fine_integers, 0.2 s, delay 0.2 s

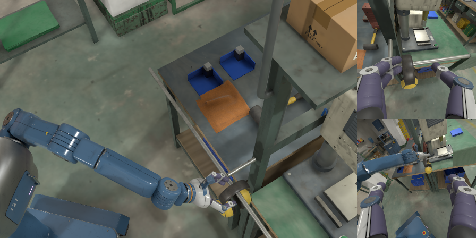R 577 -180 554, 39 81 -43, 76 -55 -35, 126, tips 0 -75 146, 12 74 147, -12 74 147. L 831 168 351, 71 40 -58, 52 -85 5, 62, tips 0 40 145, 12 -39 147, -12 -39 147. Camera 878 -298 1635, -18 47 -87, 97 25 -7
57734,-18024,55376,-20313,-7773,-9902,12610,0,-7487,14559,1151,7363,14674,-1152,7362,14674,83142,16761,35073,-25172,-7480,-13190,6202,0,4037,14540,1151,-3876,14663,-1152,-3875,14663

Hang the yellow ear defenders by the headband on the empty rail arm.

57711,-18009,55406,-20305,-7776,-9909,12610,0,-7487,14559,1152,7360,14675,-1151,7360,14675,79793,16246,30334,-25439,-8519,-10594,6195,0,3969,14585,1152,-3949,14653,-1151,-3948,14653
